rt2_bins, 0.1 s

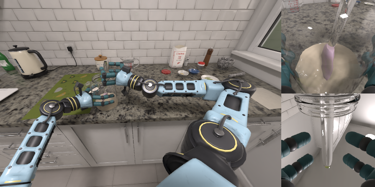R 514 -271 1141, 92 32 22, -33 94 0, 43, tips 19 -29 114, 19 30 114, -19 30 114, -19 -30 114. L 548 -253 997, 7 -98 -21, -100 -7 0, 112, tips 18 73 126, 19 -71 128, -19 -69 129, -19 71 128. Camera 112 -66 1327, 53 -59 -61, -74 -67 0

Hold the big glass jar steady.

0 125 127 129 126 134 131 61 128 122 129 128 132 128 128 132 128 128 124 128 128 128 129 128 128 128 0 128 138 122 128 119 122 128 115 118 128 138 122
